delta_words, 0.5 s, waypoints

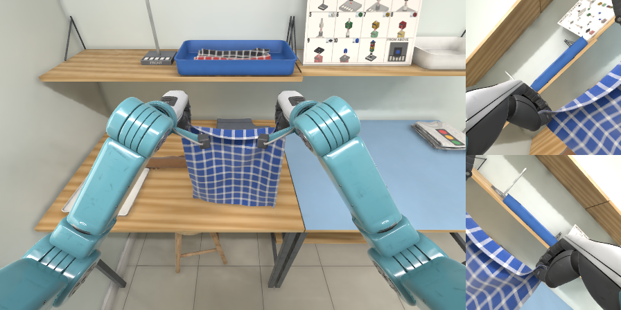R 119 299 435, 0 88 48, 0 -48 88, 0, tips 16 41 122, 20 54 124, 4 53 123. L -119 297 435, -1 87 49, 0 49 -87, 0, tips 15 -43 123, 21 -54 125, 4 -53 124. Base. Head 0 43. Camera 1462, 0 68 73, 100 0 0

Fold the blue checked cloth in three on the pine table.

R right 0t501508497i500493497m500499500 Lt501491496i499508497m500501499 B500500500
